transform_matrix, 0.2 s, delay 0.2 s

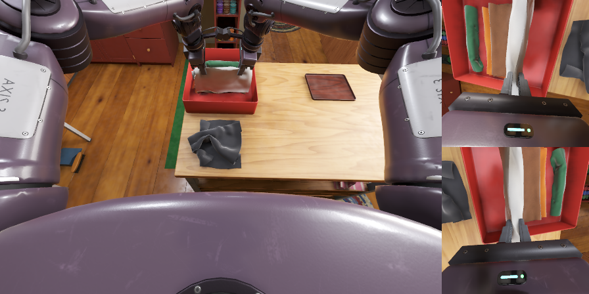R 687 -73 170, 25 14 -96, 97 0 25, 14. L 687 76 171, 25 -14 -96, -97 0 -26, 12. Base. Head 0 63. Camera 112 11 602, 45 -1 -89, 0 -100 1
right matrix: -0.039 0.968 0.249 0.687 0.990 0.003 0.144 -0.073 0.138 0.252 -0.958 0.170; gripper: 0.014
left matrix: -0.035 -0.967 0.253 0.687 -0.990 -0.001 -0.141 0.076 0.136 -0.255 -0.957 0.171; gripper: 0.012
base: 0.000 0.000 0.000
head: -0.001 1.100

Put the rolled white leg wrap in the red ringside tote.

right matrix: -0.037 0.966 0.254 0.695 0.990 0.001 0.141 -0.074 0.137 0.257 -0.957 0.132; gripper: 0.010
left matrix: -0.035 -0.966 0.257 0.695 -0.990 -0.001 -0.138 0.077 0.134 -0.260 -0.956 0.132; gripper: 0.010
head: 0.000 1.099
